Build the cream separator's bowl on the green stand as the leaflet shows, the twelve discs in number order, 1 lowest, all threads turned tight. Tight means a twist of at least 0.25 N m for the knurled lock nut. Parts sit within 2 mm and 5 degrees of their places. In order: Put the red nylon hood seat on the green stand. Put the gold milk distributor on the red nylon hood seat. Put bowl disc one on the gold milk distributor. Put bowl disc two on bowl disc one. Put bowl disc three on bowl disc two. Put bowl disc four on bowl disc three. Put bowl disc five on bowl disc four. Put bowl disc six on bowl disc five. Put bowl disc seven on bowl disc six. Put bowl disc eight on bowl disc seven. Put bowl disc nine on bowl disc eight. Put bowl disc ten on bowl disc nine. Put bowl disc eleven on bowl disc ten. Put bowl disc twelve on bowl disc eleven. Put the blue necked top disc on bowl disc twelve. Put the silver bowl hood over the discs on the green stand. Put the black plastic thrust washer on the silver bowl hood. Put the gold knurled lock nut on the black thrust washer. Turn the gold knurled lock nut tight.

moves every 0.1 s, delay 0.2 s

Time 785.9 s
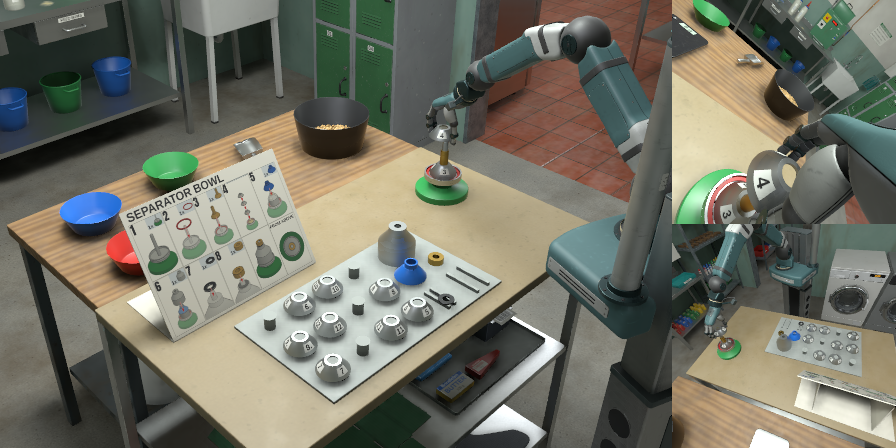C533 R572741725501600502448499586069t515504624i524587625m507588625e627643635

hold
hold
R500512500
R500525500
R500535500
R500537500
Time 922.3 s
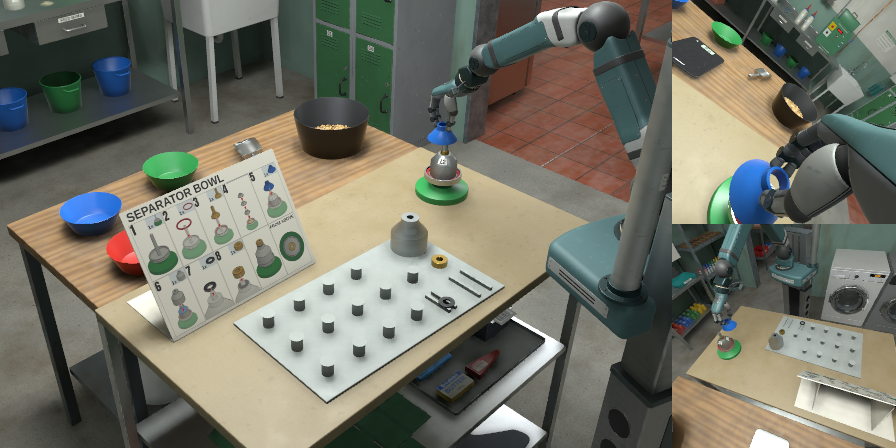C533 R570726715501600500446500584024t516526624i524565626m507566625e630635627

R506518516501502500500t500516496m499493498
R503512505
R501504501
hold
hold
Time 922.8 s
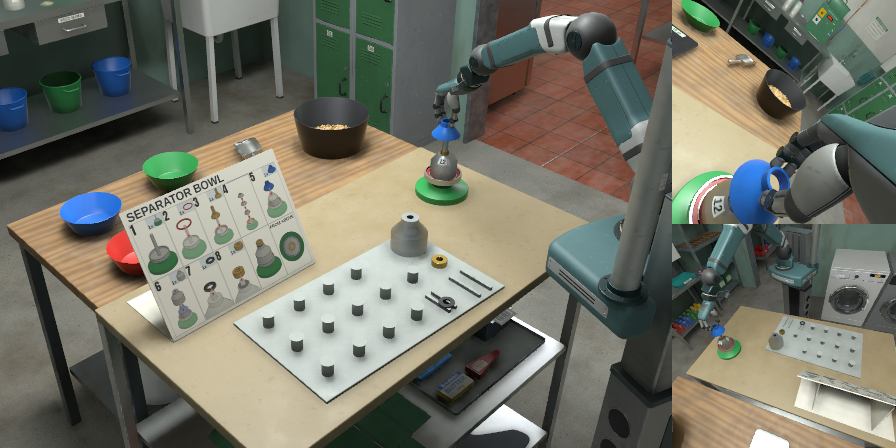C533 R574732727501600500451500587024t515527624i524565626m506566625e629641634

R500511500
R499522500
R499531500
R500533500
R500529499
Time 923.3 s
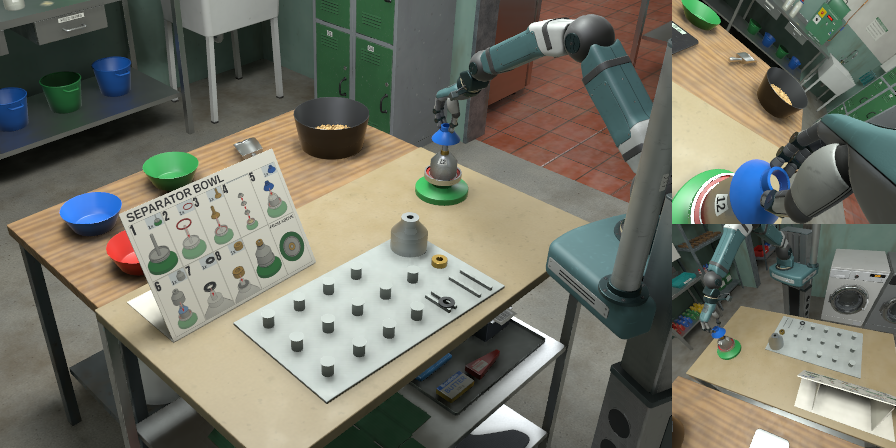C533 R574739727501600501451500587023t515527624i524565626m506566625e627644637

R500522499
R500516500
R500511500
R500506500
hold
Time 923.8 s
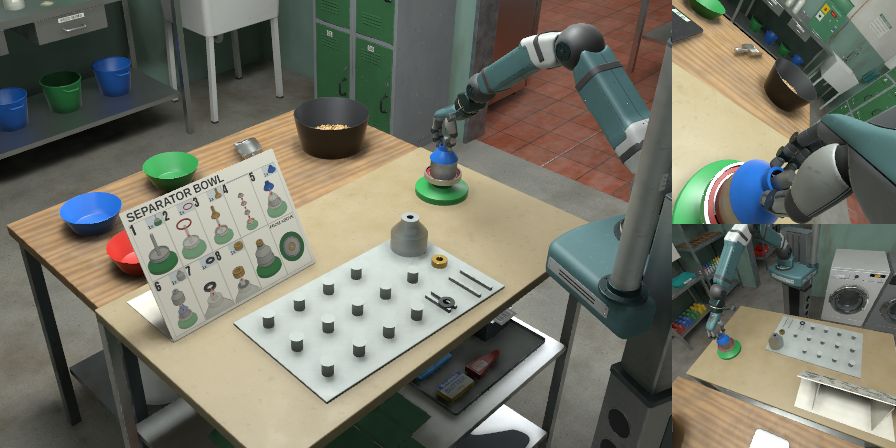C533 R574751727501600501451500587023t515527624i524564626m506566625e626649640

hold
hold
Rt501508498i499496499m500496499
Rt500499500i500499500m500499500
Rt500498500i500502500m500502500
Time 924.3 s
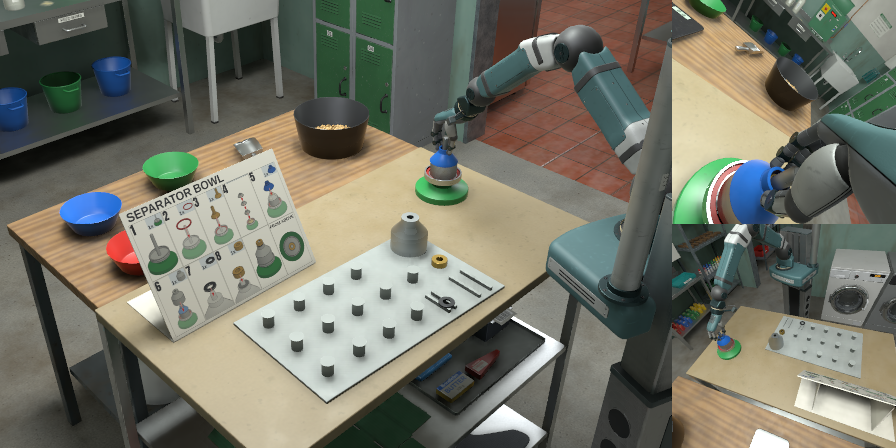C533 R574753727501600501451500587023t515527624i524564626m506566625e625649640

Rt500496500i500504500m500504500
Rt500491500i500513500m500511500
Rt500486500i500517500m500515500
Rt500490500i500512500m500511500
Rt500495500
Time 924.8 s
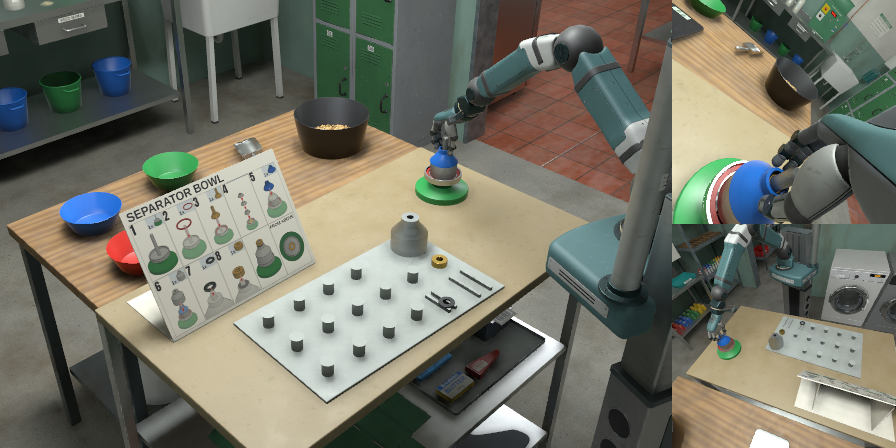C533 R574753727501600501451500587044t515517625i524576626m506576626e625649640

hold
hold
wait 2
R501494500
R500483500
R494477494500498500500
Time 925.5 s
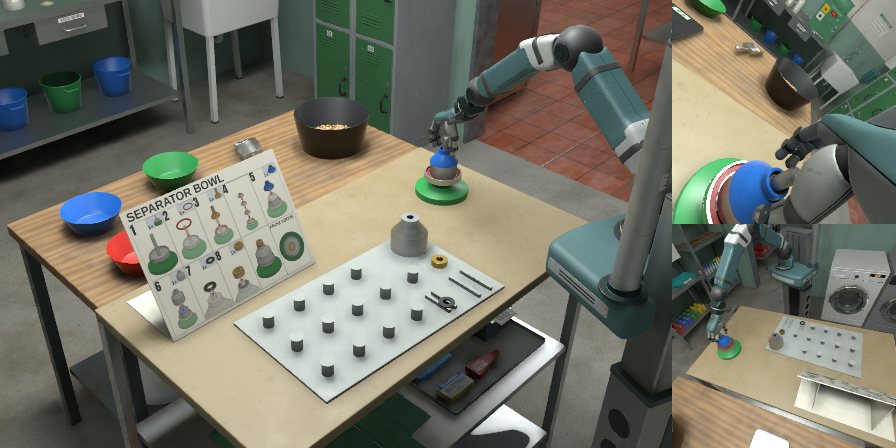C533 R574752727501600501451500587055t515512625i524581626m506582626e626649640

R484477483500496500500
R476485472500494500500
R473496463500493500500
R473503457499493500500
R476506454499493500500
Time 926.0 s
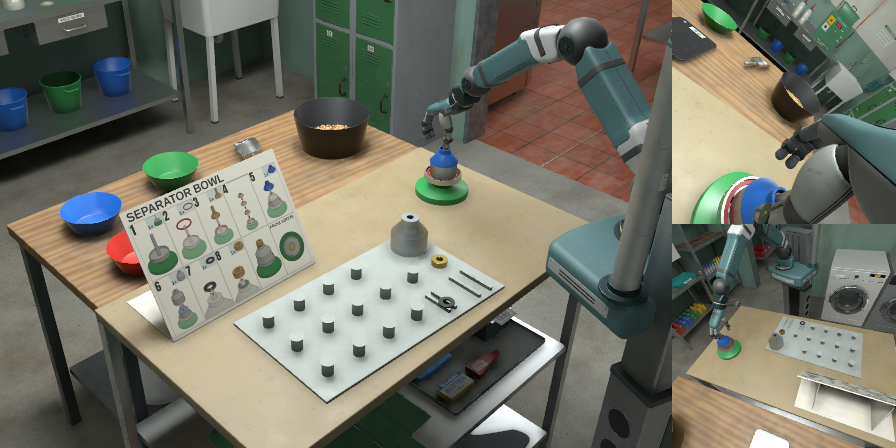C533 R565743716501600501444499583055t515512625i524581626m506582626e624642633

R479507452500492500500
R481508451500492500500
R483508450499493500500
R485508450499493500500
R486509449499492500500
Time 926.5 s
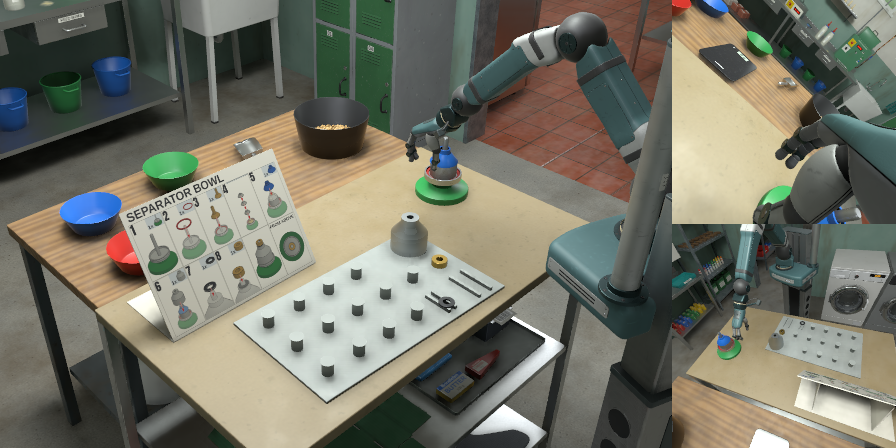C533 R555747694501600501434500575055t515512625i524581626m506582626e621637625

R486510449500492500500
R487510450500492500500
R487509451499492500500
R489507457499493500500
R492506467500494500500
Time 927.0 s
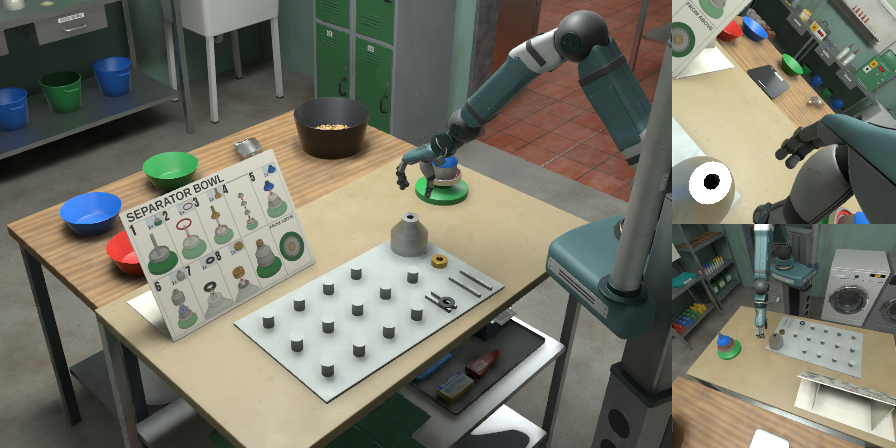C533 R548752665500600500422500563055t515512625i524581626m506582626e617633613

R495504480500496500500
R497501491
hold
hold
hold
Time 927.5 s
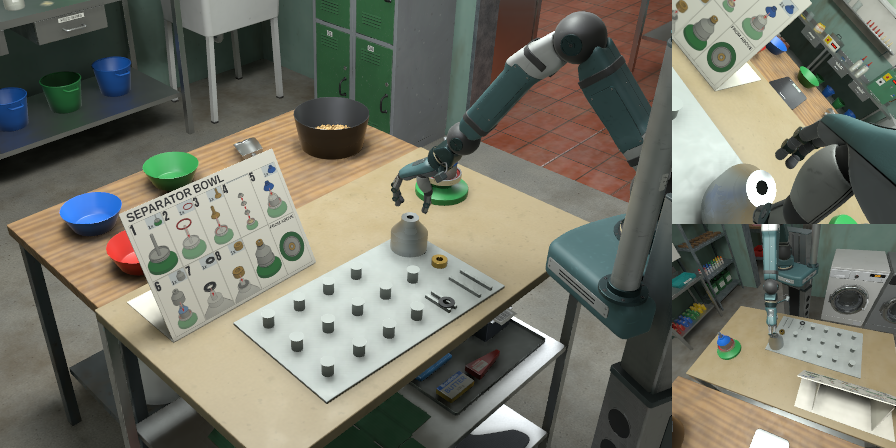C533 R545754656500600500419500558055t515512625i524581626m506582626e616632610

R499511501
R499522503
R499525503
R500520501
R501511500
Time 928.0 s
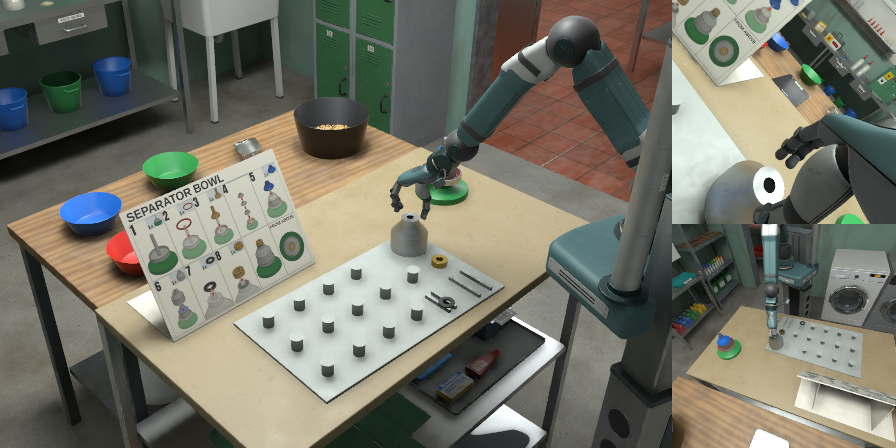C533 R545761657500600500419500558055t515512625i524581626m506582626e612636613

R500504500
R500501500
hold
hold
hold
Rt500507500i500495500m501495500
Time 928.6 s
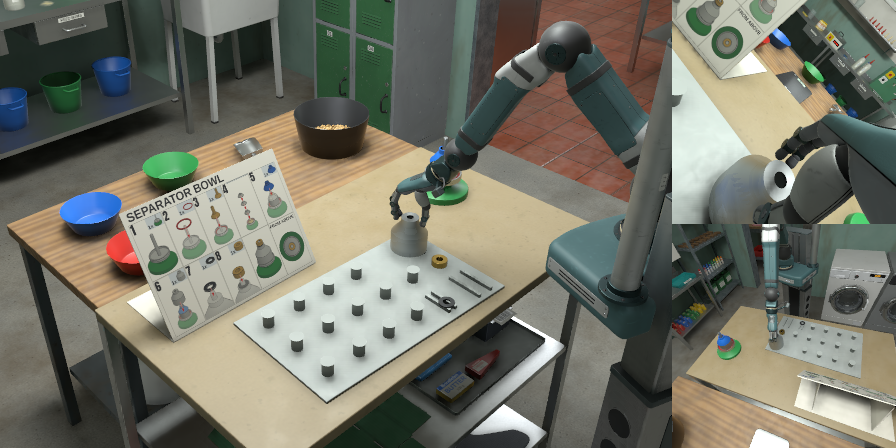C533 R545764657500600500419500558055t515512625i524581626m506582626e610638614

hold
Rm500495500
Rt500505500i500494500m500494500
Rt500504500i500493500m500494500
Rt500504500i500493500m500494500
Rt500500499i500497499m500499499
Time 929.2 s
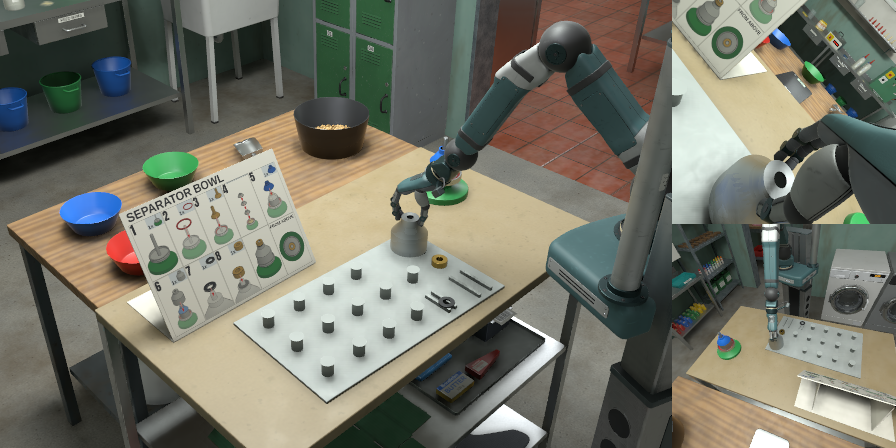C533 R545764657500600500419500558040t515519625i524575626m506575626e610638614

Rt501514497i499492498m500493497
Rt502528492i498486496m499487495
Rt504537488i497482495m499483494
Rm499483494
Rt504536488i498481495m500482494
R500495500t504535487
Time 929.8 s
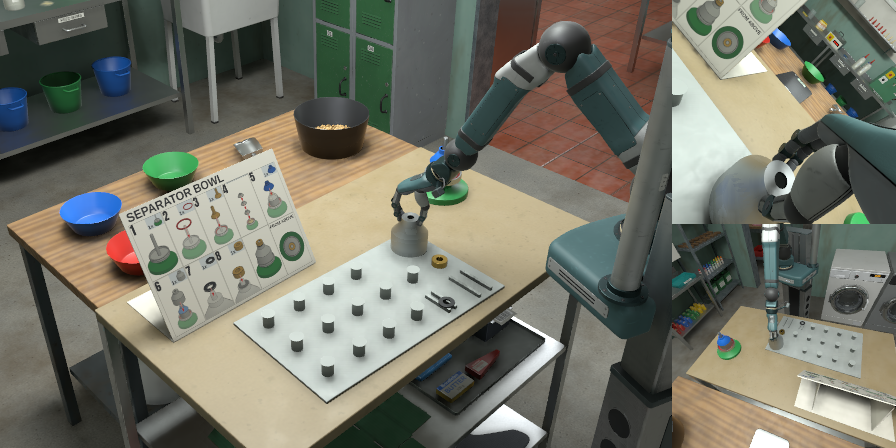C533 R545764657500600500419500558035t515522624i524571625m506572625e610638614

R500489500
R500487500
R500491500
R500495500
hold
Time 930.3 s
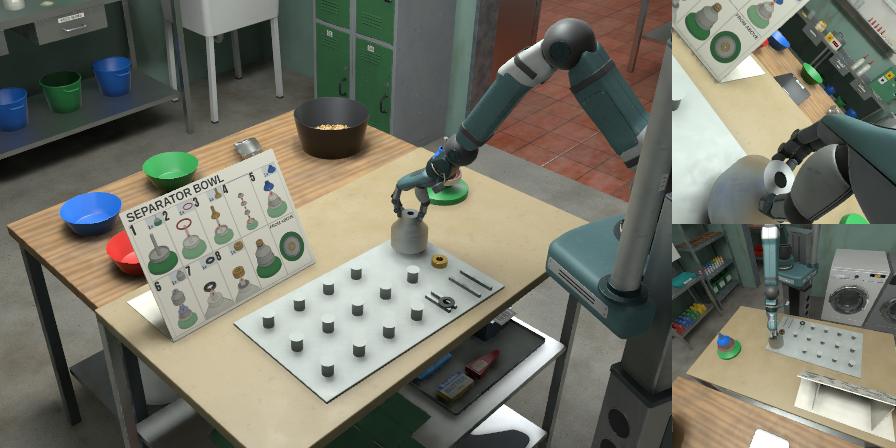C533 R545761656500600500419500558034t515522624i525571626m507573625e612636613

hold
R501488502500501500500
R502477505
R507468515500503500500
R511464525500505500500
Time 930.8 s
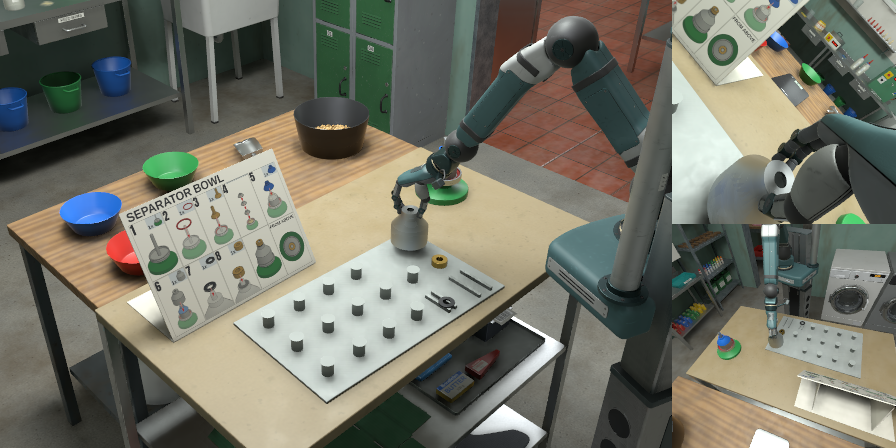C533 R545757657500600500419500559034t515522624i525571626m507573625e613635612

R514463533500507500500
R515464536500507500500
R516465537501507500500
R516466538501507500500
R517468539500508500500
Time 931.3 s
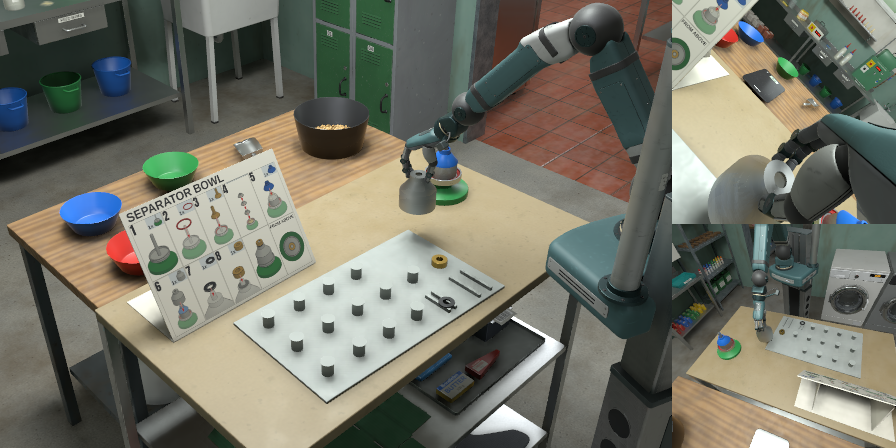C533 R551739672500600500426500567034t515522624i525571626m507573625e623628611

R518471541500508500500
R518473542501507500500
R518475543501507500500
R519477544501507500500
R520480545501507500500
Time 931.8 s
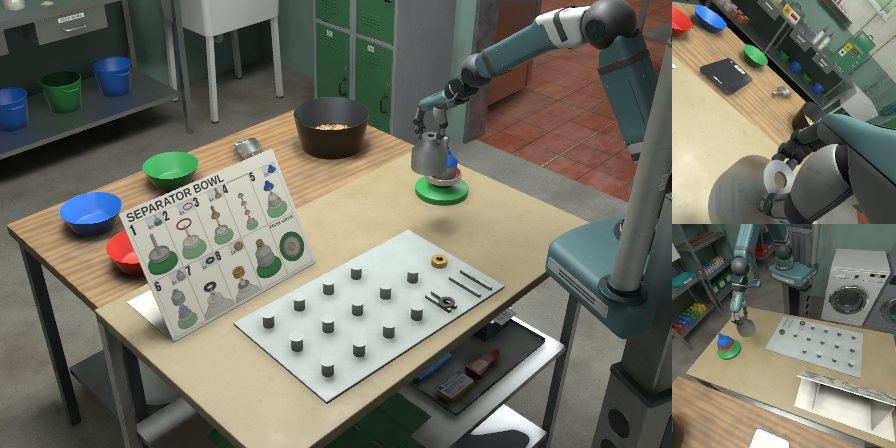C533 R561723695500600501437499577034t515522624i525571626m507573625e630627615

R520483546501507500500
R520487546501507500500
R520495545501507500500
R518502541501506500500
R513510528
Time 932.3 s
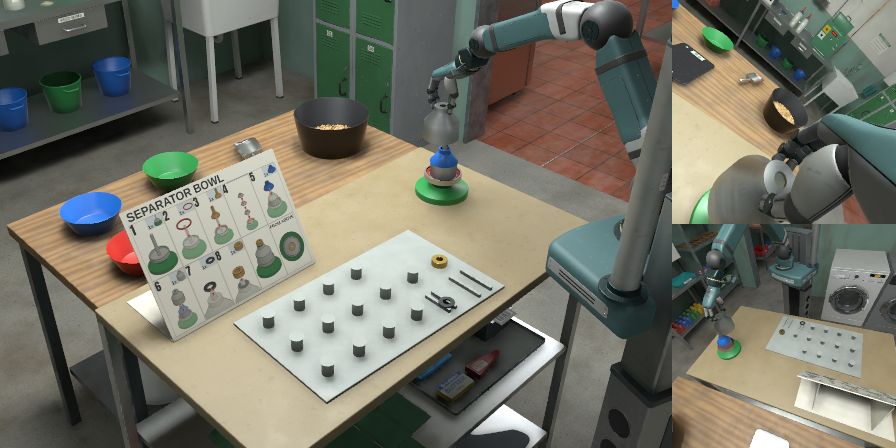C533 R570716717500600501446499584034t515522624i525571626m507573625e631631622

R507515513501502500500
R503511503
R501502500500500500500
hold
hold
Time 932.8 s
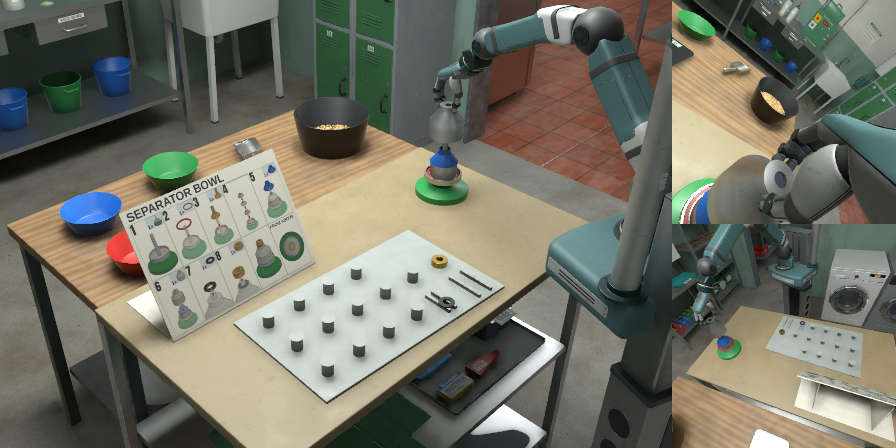C533 R574721727501600502451499587034t515522624i525571626m507573625e631637630

R500510499
R500521500
R500532500
R500536500
R500537499
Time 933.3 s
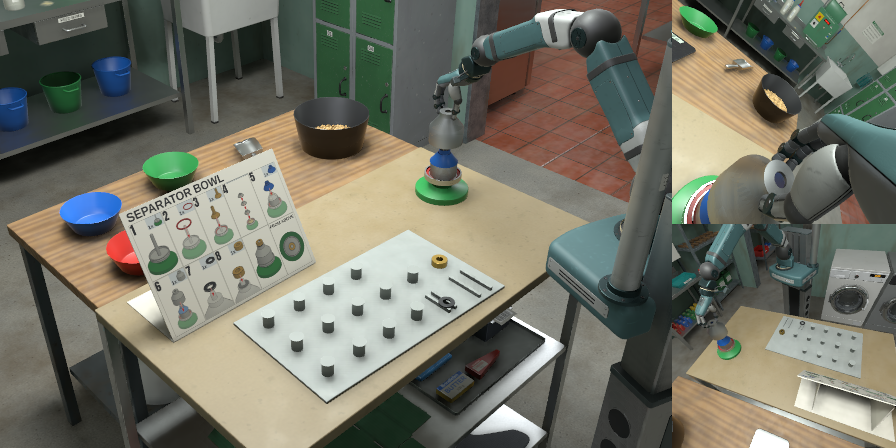C533 R574729727501600502450499587034t515522624i525571626m507573625e629639633

R500534499
R500525500
R501516500i496480494
R501511499
R500511499
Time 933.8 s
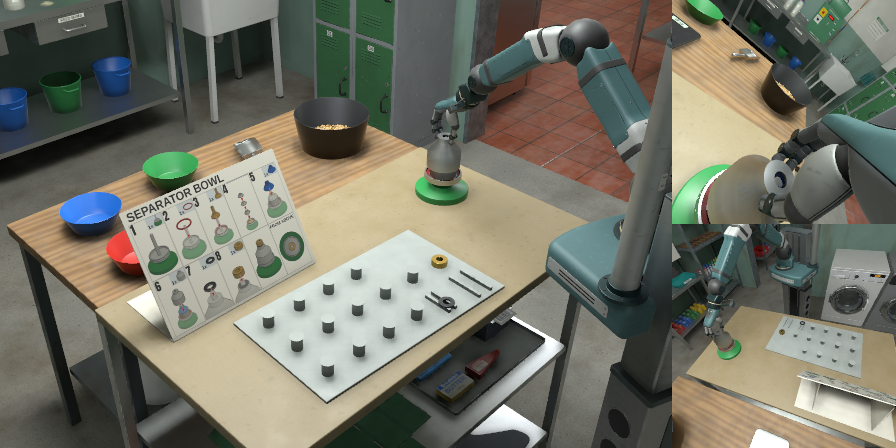C533 R574745727501600502450499587034t515522624i525570626m507572625e627645638

R500510500
R500508500
R501504500
hold
hold
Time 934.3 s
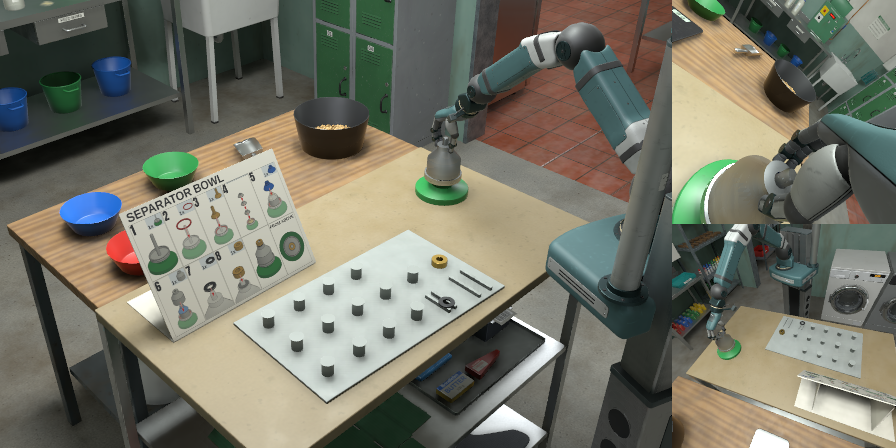C533 R574751727501600502450499587034t515522624i524571626m507572625e626648639

hold
R500500499t502519495i499490497m499491497
Rt500501500i500499500m500499500
Rt500498500i500502500m500502500
Rt500496500i500504500m501504500
R500500500t500490500i500510500m500510500
Rt500488499i500512499m500512499
Rt500492500i500508500m500506500
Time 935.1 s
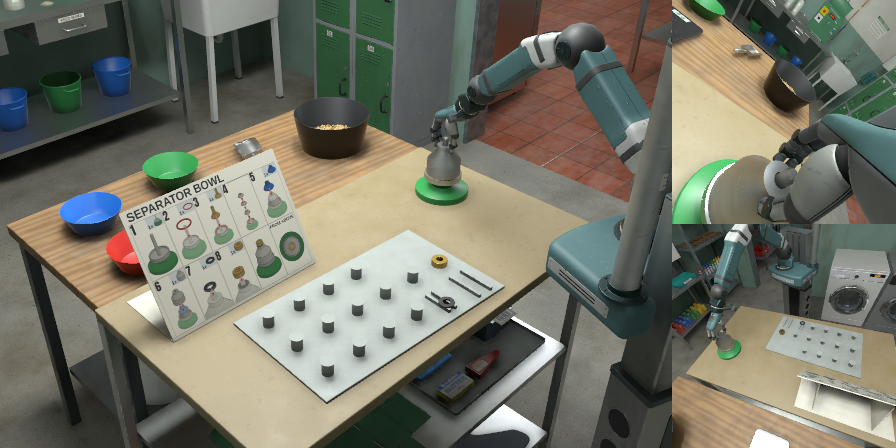C533 R574751727501600502450499587040t515519624i524573626m507575626e626648639

Rt500498500i500503500
hold
Ri500499500
Rt500501500
hold
R500495500
R501486500
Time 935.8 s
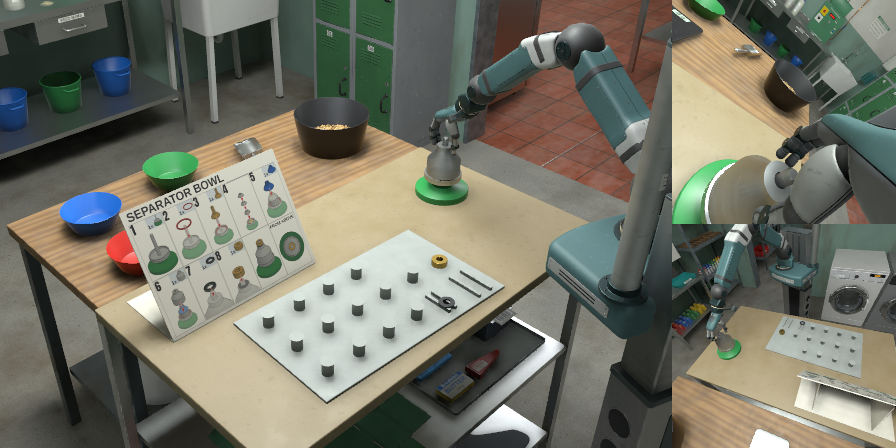C533 R574751727501600502450499587058t515510624i524583626m507583626e626648639

R501479500
R500479500
R500485500
R500493500
hold
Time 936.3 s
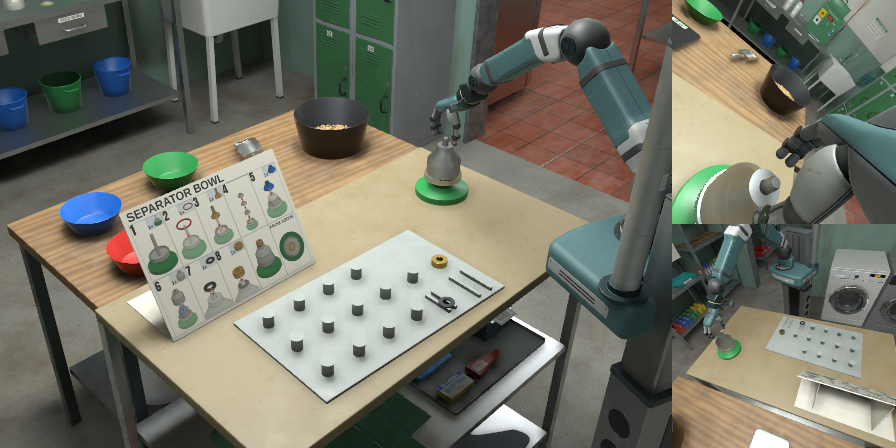C533 R574743727501600502450499587058t515510624i524583626m507583626e627645637

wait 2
Ri499501500m500499499
Rt500495501i498507501m499488496
Rt500487501i495515501m498470480
Rt500481499i494518499m499464462
Rt501483498i494515497m501473459
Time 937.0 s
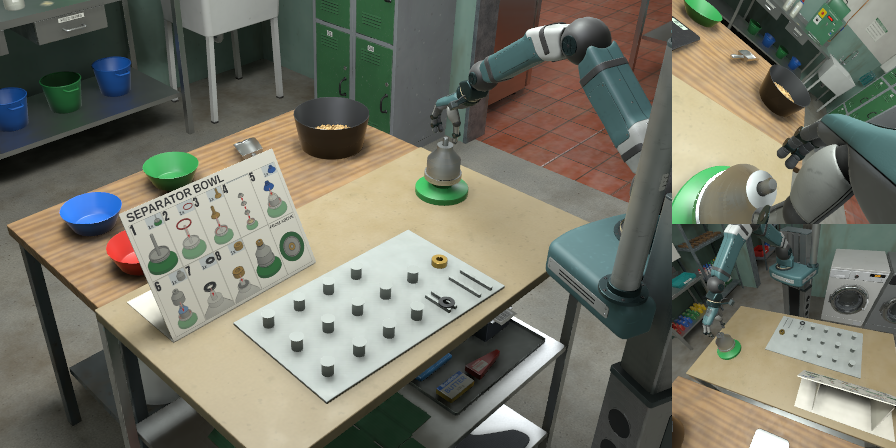C533 R574742727501600502450499587059t515508625i523588626m506576623e627644636

Ri496508497m501489472
Rt500495499m501497488
Rm500499494
Rm500500495
hold
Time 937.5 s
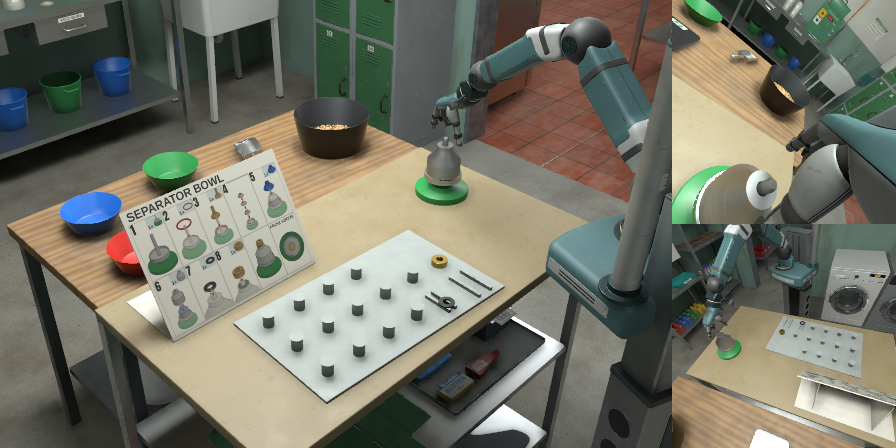C533 R574742727501600502450499587070t515488623i516603625m506543578e627644636

R500494499t500511501i499487501
R500482498
R499477486500499500500t500513500i500488499
R497482468500497500500t500510497i500491490
R496494454500495500500t500511490i501489483
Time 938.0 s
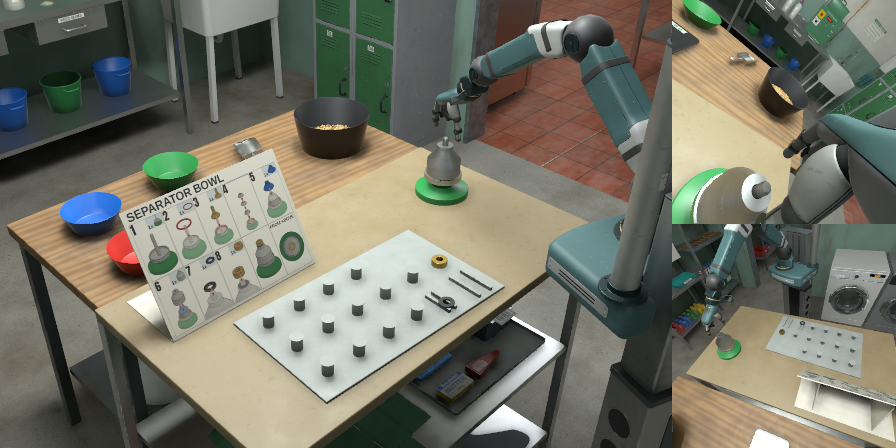C533 R574736725500600502450499587052t515499624i515590626m506543574e629640633

R496507448500495500500t501513485i501491486
R495516447499494500500t501513494i500497502m500500499
R495518447499494500500t500501496i500500497m500500501
R494519446499493500500t499502497i500498498m500501500
R494518446499493500500t500509494i502489492m500500498
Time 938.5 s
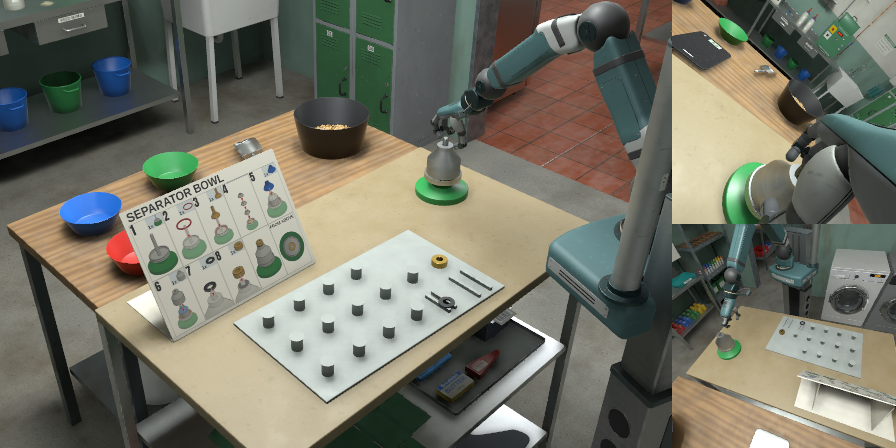C533 R572739698500600502442498581029t516517614i515579615m506543574e630630621

R494518446499493500500t500500496i500501497m500501500
R494519446499492500500t500502500i500497498m500500499
R494518446499491500500t500495498i499506499m500500501
R494518446499491500500
R494518446499491500500
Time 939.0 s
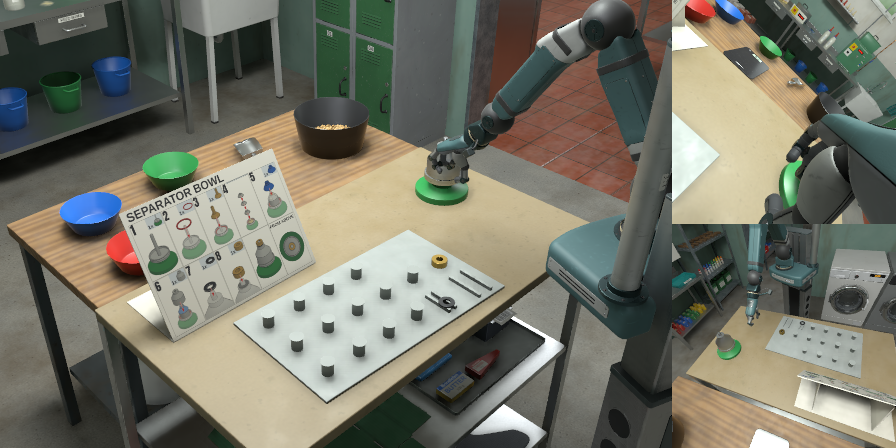C533 R569749670500600502431499572026t516518609i516575608m506544573e628627612

R494519445499490500500i500501500m500500501
R494519445499489500500
R493518445499489500500
R494518445499488500500
R494518445499487500500
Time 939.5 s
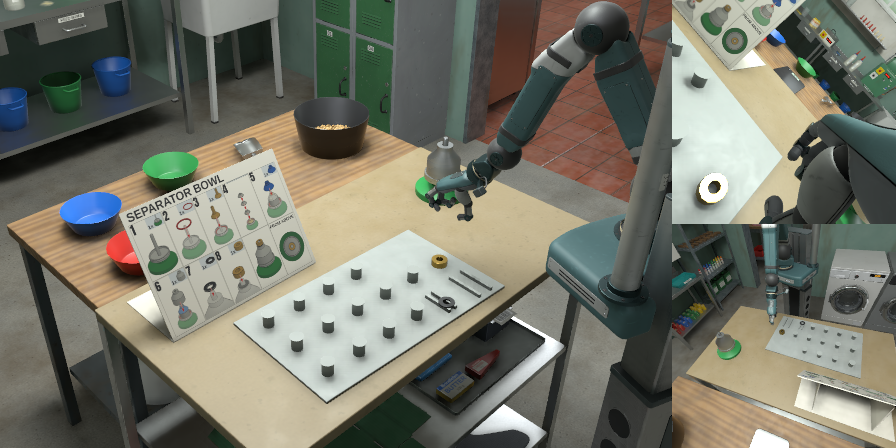C533 R567758644500600501419499559030t516516607i516578607m506544574e624626607

R494518445499487500500
R494518444499487500500
R494518445499486500500
R494518445499486500500
R494516452499487500500
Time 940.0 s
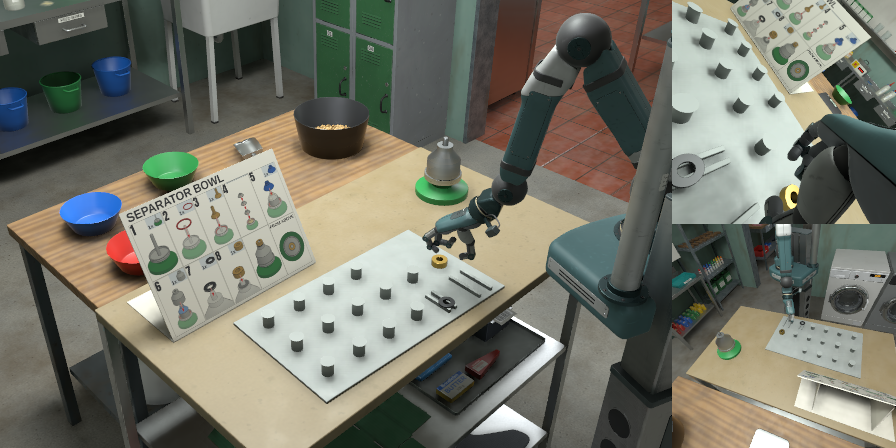C533 R564768616500600501408500538030t516516607i516578607m506544574e614630600

R496512462499490500500
R497507476499494500500
R499504488
R499501496
hold
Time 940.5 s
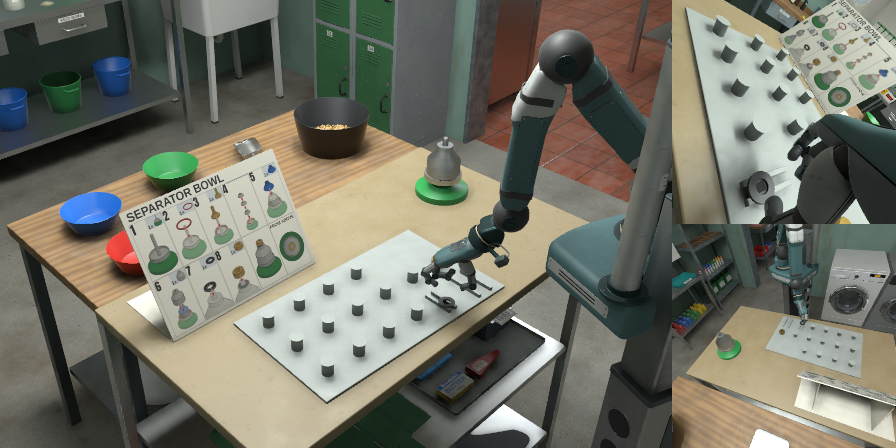C533 R562774597500600500402500522030t516516607i516578607m506544574e605634592

hold
hold
R500507501
R500514502
R500519502
R500519502
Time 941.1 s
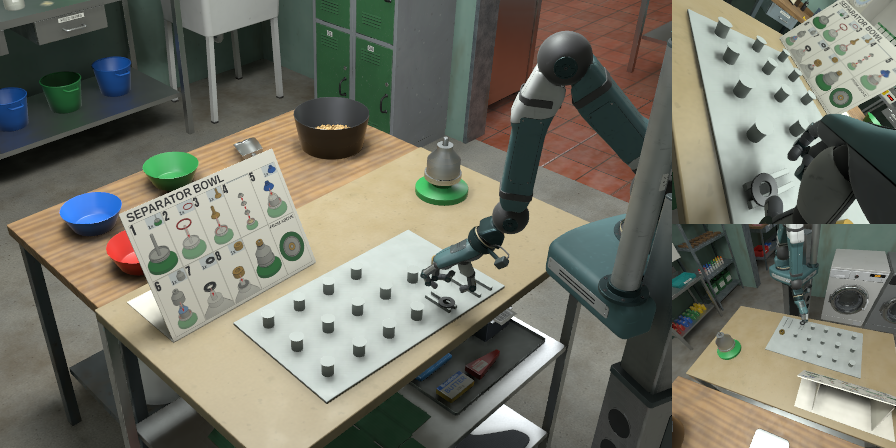C533 R562775597500600500402500522030t516516607i516578607m506544574e603636592

R500516501
R500511501
R500506500
R500503500
hold
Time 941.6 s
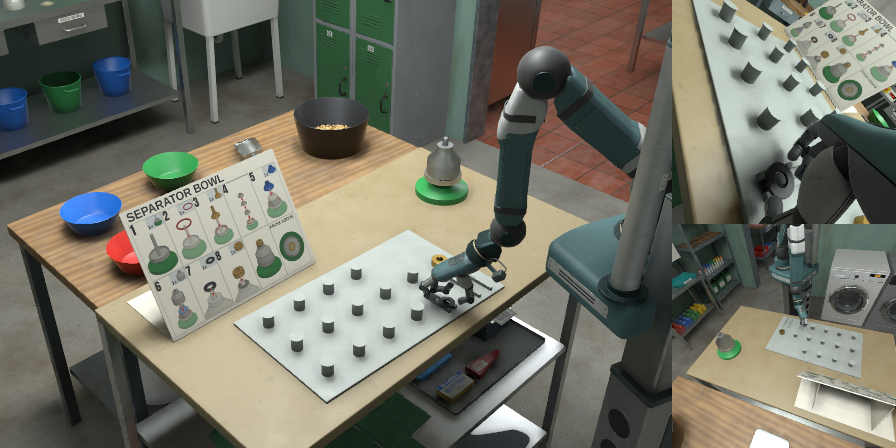C533 R562784598500600500402500522030t516516607i516578607m506544574e595644594

hold
hold
Rt501505499i501495500
hold
hold
Rt500503500i500495500
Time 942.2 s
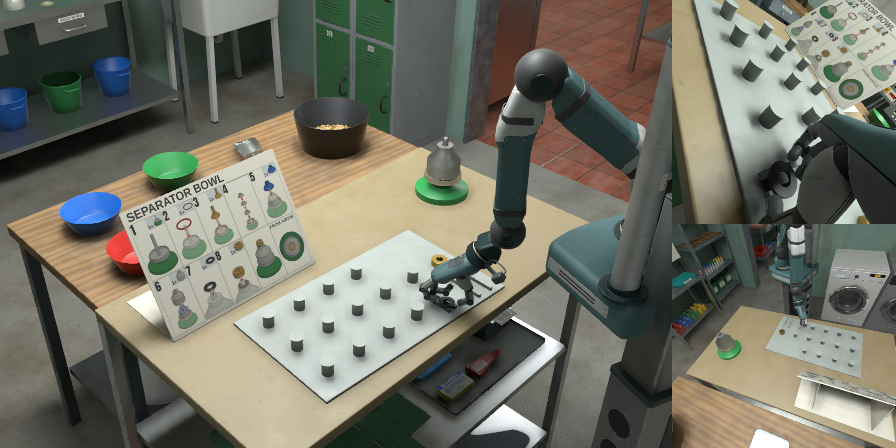C533 R562785597500600500402500522025t516519606i517575607m506544574e595644594

Rt500503500i500495500
hold
Ri500495500
Rt500498500i500499500
Rt500500499i500498499m500500498
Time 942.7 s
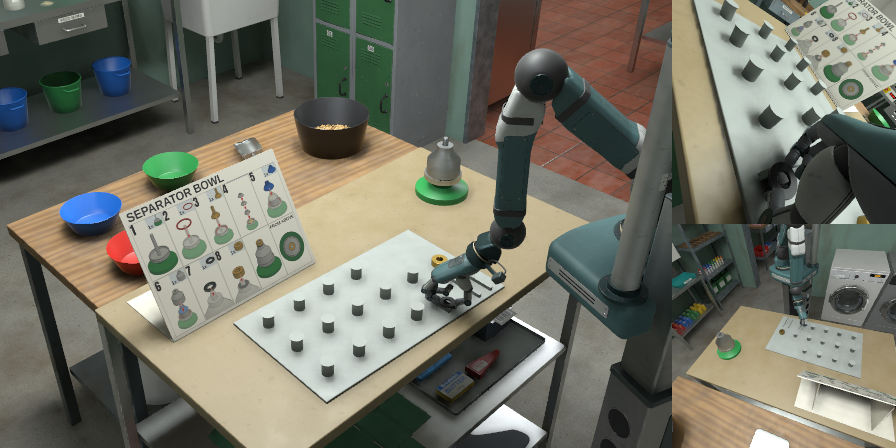C533 R562785597500600500402500522019t516522606i517569607m506544574e595644594

Rt500503499i500497499m500500497
Rm500500497
Rt501504499i501496499m500500497
R500498500i501495499m500500497
R500493500t500503499m500500497
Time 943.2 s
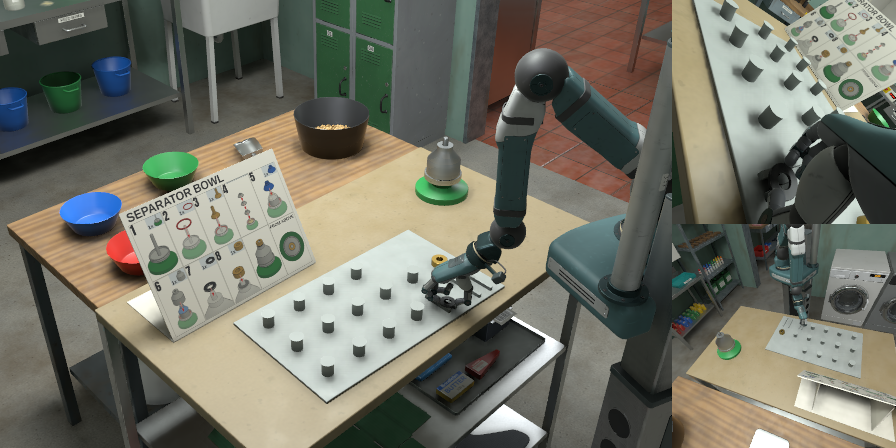C533 R562785597500600500402500522018t516522606i517568607m506544571e595644594

R501490500m500500497
R501490501
R500492501m500500497
hold
Rm500500497
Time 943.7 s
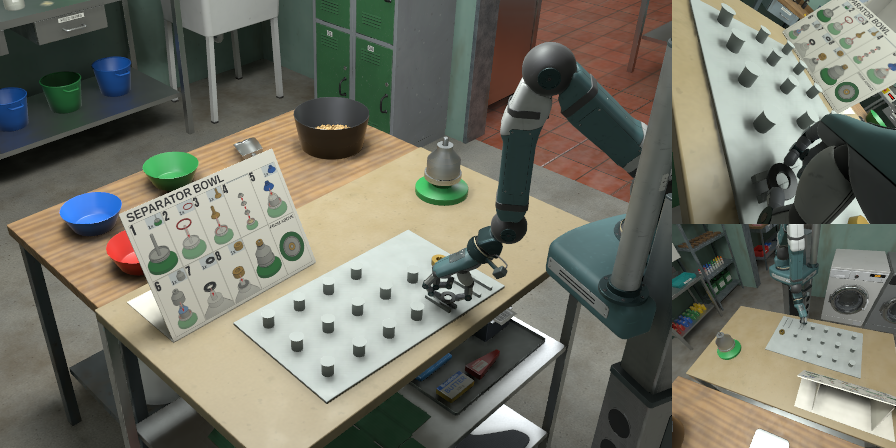C533 R562781598500600500402500522018t517523607i517569608m506544567e598641593

hold
hold
R500488502500501500500m500501498
R501476507500502500500
R503473523500506501500
R504477541501511501500
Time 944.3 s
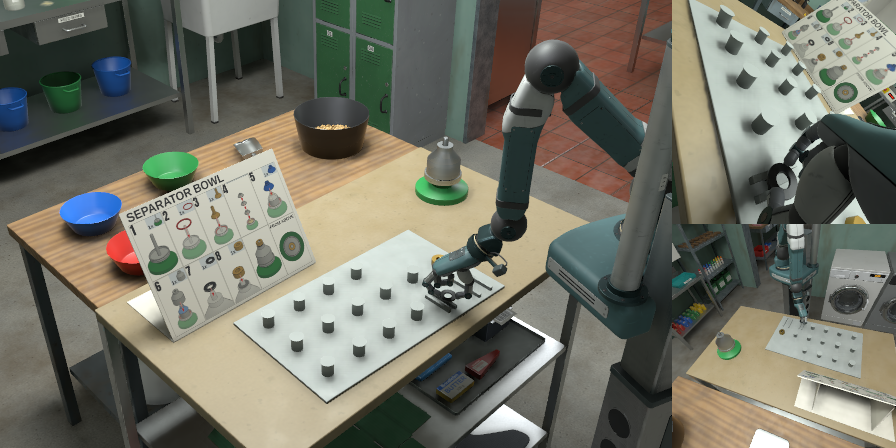C533 R561777598500600500403500523018t517523607i517569608m506544563e603636593

R505482551501514501500
R505484555501514500500
R505484556501514500500
R505484557501513501500
R506484557502513501500
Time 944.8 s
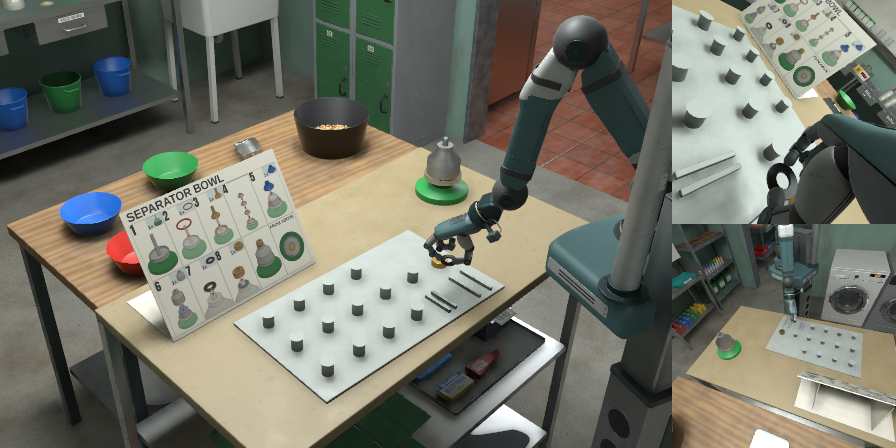C533 R563767618499600501408499540018t517523607i517569608m506545562e613630600

R506484557502512501500
R506484557502511500500
R507485557501511500500
R507485557501510500500
R506485556502509501500
